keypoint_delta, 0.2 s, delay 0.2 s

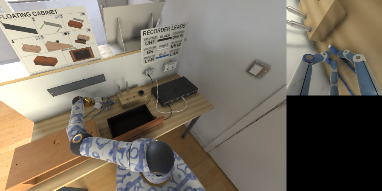R -296 750 578, 49 71 50, -50 70 -50, 21, tips 0 -18 146, 16 9 146, -16 9 147. Base. Camera 1567, 0 75 66, 100 0 0

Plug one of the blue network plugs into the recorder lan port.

R506505506503497503498503498t500500500i500500500m500500500 B500500500
